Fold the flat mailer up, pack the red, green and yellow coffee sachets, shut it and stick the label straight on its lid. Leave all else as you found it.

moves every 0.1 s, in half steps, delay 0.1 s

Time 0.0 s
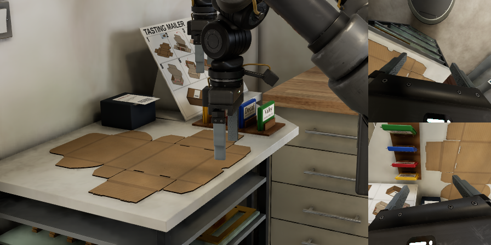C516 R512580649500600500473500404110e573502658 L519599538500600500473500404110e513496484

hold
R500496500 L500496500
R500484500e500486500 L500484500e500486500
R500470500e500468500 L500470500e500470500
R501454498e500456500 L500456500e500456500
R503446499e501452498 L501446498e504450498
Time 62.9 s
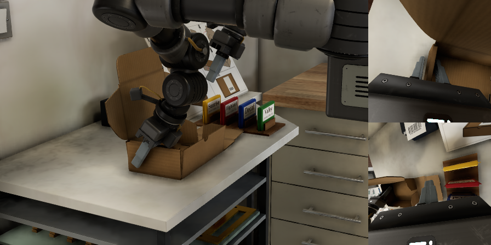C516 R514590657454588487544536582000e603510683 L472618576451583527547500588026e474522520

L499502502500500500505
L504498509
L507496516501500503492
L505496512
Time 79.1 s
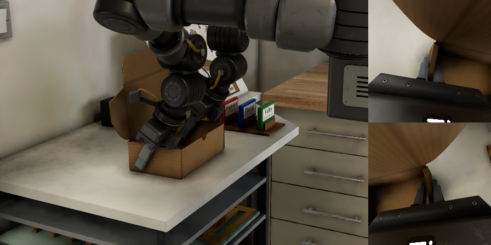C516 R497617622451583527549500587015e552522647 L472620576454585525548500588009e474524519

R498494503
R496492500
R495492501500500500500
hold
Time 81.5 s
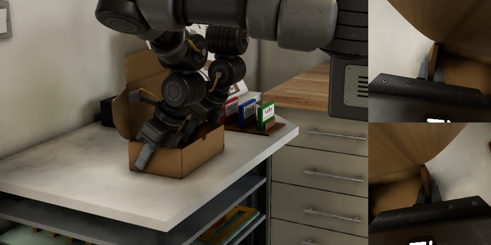C516 R498620622454585526548500587009e553525648 L472620576454585524547501588009e474524520

hold
hold
hold
hold
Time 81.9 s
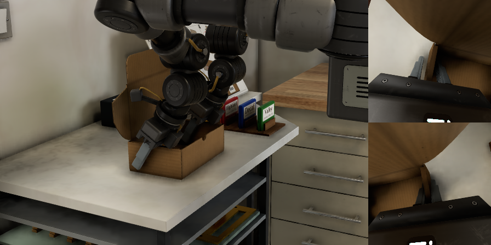C516 R498620622454585526548500588009e553524648 L472619576452584525547501588030e475523521

L497500501
L507472495
R495516501503502506500 L521438487502500501530e511442509
L529416478503494495500
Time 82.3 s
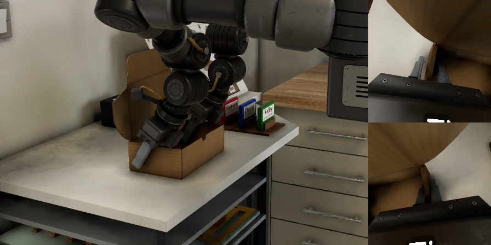C516 R498620622454585526548500588009e553524648 L473617575451583525547501588030e475522521

L530414469505486484500
L513432461508474466500
L497450457512464451500
L487464455516458445500
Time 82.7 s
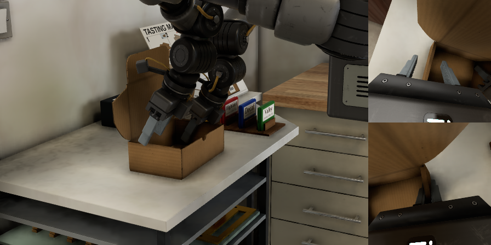C516 R497620622453585526548500588009e553524648 L478601570458587524539493592060e475507514

L485466459517456443500
L483466462516456440500
L479466469516456440500
L472470477517456443500
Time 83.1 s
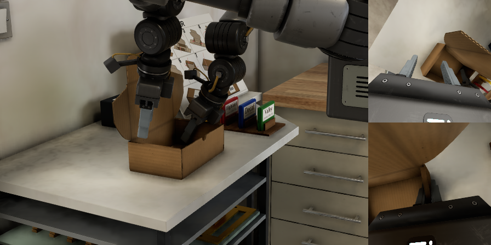C516 R497620622453585526548500588009e553524648 L476593561486596526504474597060e470506488

L466474487517456443500
L457478498517458443500e501528447
L447482508517458443500
L437486521516458445500
